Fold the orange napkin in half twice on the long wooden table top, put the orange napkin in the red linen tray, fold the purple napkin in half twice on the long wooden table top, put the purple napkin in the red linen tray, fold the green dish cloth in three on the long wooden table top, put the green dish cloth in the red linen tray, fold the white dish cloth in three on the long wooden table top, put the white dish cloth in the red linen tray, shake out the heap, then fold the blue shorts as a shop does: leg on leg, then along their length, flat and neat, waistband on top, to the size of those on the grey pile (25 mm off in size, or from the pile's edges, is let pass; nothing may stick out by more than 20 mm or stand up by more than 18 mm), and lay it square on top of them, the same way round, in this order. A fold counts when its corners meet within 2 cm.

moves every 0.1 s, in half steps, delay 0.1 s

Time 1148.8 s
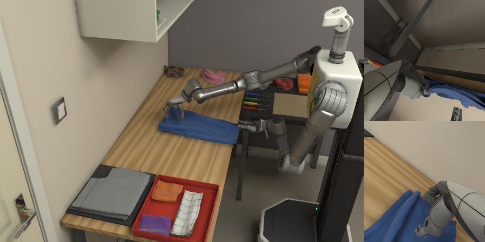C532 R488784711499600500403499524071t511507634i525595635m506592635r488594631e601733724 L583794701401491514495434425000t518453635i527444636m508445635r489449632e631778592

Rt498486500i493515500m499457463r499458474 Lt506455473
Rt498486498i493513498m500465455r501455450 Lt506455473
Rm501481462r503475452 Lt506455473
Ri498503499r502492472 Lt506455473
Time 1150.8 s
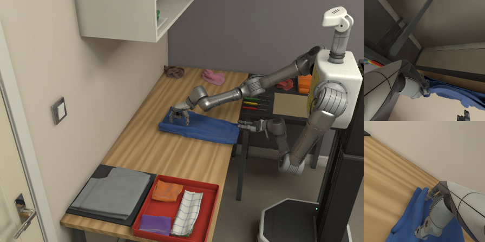C532 R496787696498600501408498540052t511504634i516598635m506547580r489544572e604741718 L583794701401491514495434425000t518453635i527444636m508445635r489449632e631778592

R508514478 Lt506455473
R508516482i500499500 Lt506455473
R506514486 Lt506455473
R504510490 Lt506455473
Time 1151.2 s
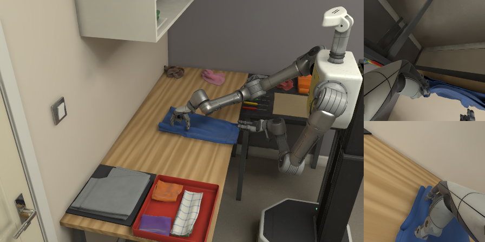C532 R497791693498600501409498541052t511504634i516597636m506547580r489544572e605742715 L583794701401491514495434425000t518453635i527444636m508445635r489449632e631778592

Lt506455473
R502500498 Lt506455473
Lt506455473
Lt506455473
Lt506455473
Lt506455473
R502498502 Lt506455473
Lt506455473
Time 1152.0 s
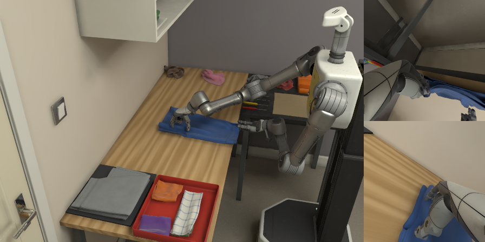C532 R497791692498600501409498541052t511504634i516597636m506547580r489544572e605743715 L583794701401491514495434425000t518453635i527444636m508445635r489449632e631778592

Lt506455473
Lt506455473
Lt506455473
Lt506455473
R502500500 Lt506455473
R502504500 Lt506455473
R502508498 Lt506455473
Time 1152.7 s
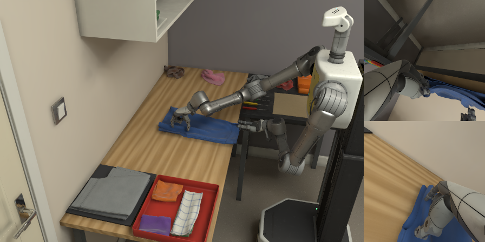C532 R497792693498600501409498541052t511504634i516597636m506547580r489544572e605743715 L583794701401491514495434425000t518453635i527444636m508445635r489449632e631778592

R502510498 Lt506455473
R502510498 Lt506455473
R502508498 Lt506455473
R502508498 Lt506455473
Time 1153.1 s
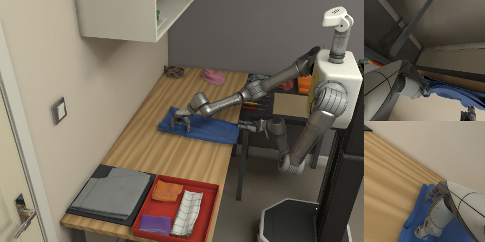C532 R497794693498600501409498541052t511504634i516597636m506547580r489544572e605743714 L583794701401491514495434425000t518453635i527444636m508445635r489449632e631778592

R502508498 Lt506455473
R502510498 Lt506455473
R502508498 Lt506455473
R502506498 Lt506455473
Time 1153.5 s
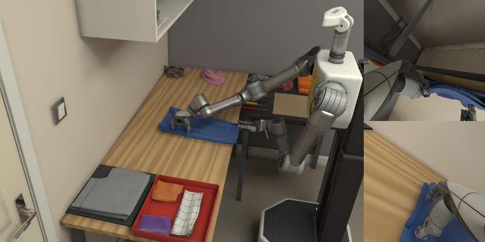C532 R497797693498600501409498541052t511504634i516597636m506547580r489544572e605744713 L583794701401491514495434425000t518453635i527444636m508445635r489449632e631778592

Lt506455473
Lt506455473
Lt506455473
Lt506455473
R502498498 Lt506455473
R500498496 Lt506455473
R500500494500498500500 Lt506455473
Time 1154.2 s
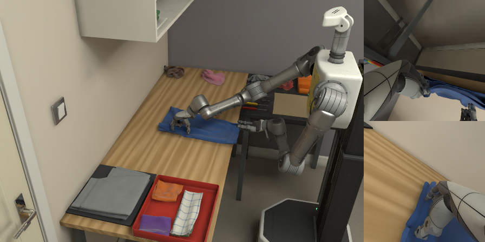C532 R497798693498600501409498541052t511504634i516597636m506547580r489544572e605744713 L583794701401491514495434425000t518453635i527444636m508445635r489449632e631778592

R500500492500496500500 Lt506455473
R500498490500496500500 Lt506455473
R500498488500496500500t500501500 Lt506455473
R500498488500496500500 Lt506455473
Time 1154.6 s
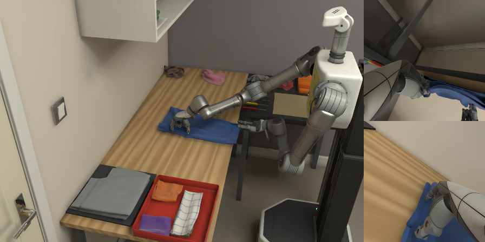C532 R497798691499600500408499538052t511504634i516597636m506547580r489544572e605744712 L583794701401491514495434425000t518453635i527444636m508445635r489449632e631778592

R500498488500496500500 Lt506455473
R500498488500496500500 Lt506455473
R500500488500496502500 Lt506455473
R500500490500496502500 Lt506455473
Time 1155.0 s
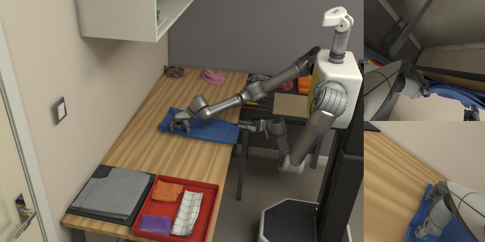C532 R496798689499600500407499535052t511505634i516597636m506547580r489544572e604743711 L583794701401491514495434425000t518453635i527444636m508445635r489449632e631778592

R500498490500496500500 Lt506455473
R498498488500496500500 Lt506455473
R498498490502496500500 Lt506455473
R500498492 Lt506455473
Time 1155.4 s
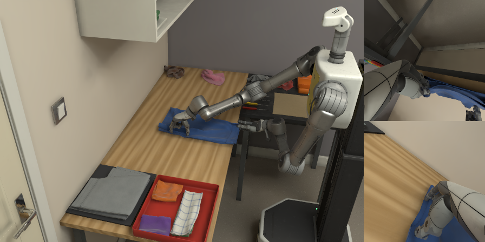C532 R496798687499600500405499532052t511504634i516597636m506547580r489544572e604743710 L583794701401491514495434425000t518453635i527444636m508445635r489449632e631778592

R502498494500498502500 Lt506455473
Lt506455473
R502500498 Lt506455473
Lt506455473
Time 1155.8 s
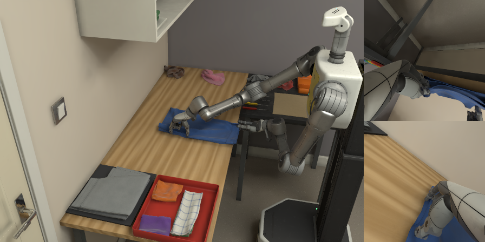C532 R496798686499600501405498531052t511505634i516597636m506547580r489544572e604743710 L583794701401491514495434425000t518453635i527444636m508445635r489449632e631778592

Lt506455473
R502498498 Lt506455473
R502492498 Lt506455473
R502486498e494490506 Lt506455473
R502476500 Lt506455473
